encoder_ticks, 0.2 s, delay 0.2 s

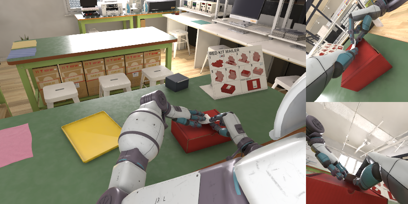R joints 6 14 -25 121 -88 -38 98, 588 -116 108, 88 -3 -46, 44 -24 86, 0, tips 21 49 153, 25 65 155, 9 56 78. L joints 59 29 -46 95 76 -65 -63, 682 -3 45, 22 -17 -96, 13 98 -14, 37, tips 72 -128 91, 35 -180 117, 6 -192 123. Torso joints 467. Base. Camera 54 486 685, 75 -41 -53, -48 -88 -1
2120,2206,1763,3426,1044,1611,3165,0,21,49,153,25,65,155,9,56,78,2725,2382,1529,3134,2910,1310,1332,37,72,-128,91,35,-180,117,6,-192,123,467,0,0,2048

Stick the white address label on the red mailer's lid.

2123,2205,1764,3425,1047,1612,3163,0,24,60,149,26,55,152,9,56,78,2733,2379,1512,3136,2877,1301,1351,22,72,-128,91,41,-178,118,6,-187,128,466,0,0,2048
